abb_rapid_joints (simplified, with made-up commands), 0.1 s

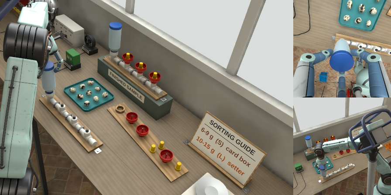R joints -61 26 75 -10 74 166, 274 480 189, 0 0 -100, -21 -98 0, 52, tips 0 -34 146, 28 17 147, -30 17 147. Torso joints 161. Base. Camera -85 -510 927, 53 56 -64, 79 -60 12
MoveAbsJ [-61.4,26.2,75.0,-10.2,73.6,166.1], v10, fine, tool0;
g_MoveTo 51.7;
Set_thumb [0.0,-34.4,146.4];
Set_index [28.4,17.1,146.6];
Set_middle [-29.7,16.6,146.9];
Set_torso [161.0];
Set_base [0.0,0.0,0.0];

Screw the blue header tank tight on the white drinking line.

MoveAbsJ [-61.5,26.2,75.0,-10.2,73.6,164.2], v10, fine, tool0;
g_MoveTo 57.8;
Set_thumb [0.0,-38.4,146.4];
Set_index [32.4,19.1,146.7];
Set_middle [-32.7,18.6,146.9];
Set_base [-0.1,0.0,0.0];
